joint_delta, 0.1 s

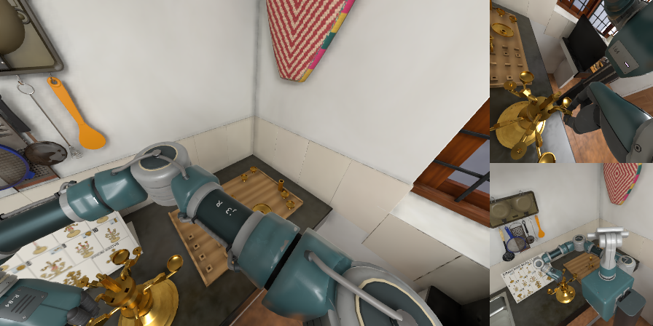R joints 95 -9 -97 76 124 -113 -135, 374 136 268, -4 -2 -100, -73 -68 4, 0, tips 16 36 124, 16 55 125, 6 45 63, -10 43 56, -22 42 51. Torso joints 863. Base. Head -40 38. Camera 121 -55 701, 60 -51 -62, -64 -77 0

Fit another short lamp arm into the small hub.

R493505499507491507493500t502515495i502484494m500500500r500500500l500500500 B500500500
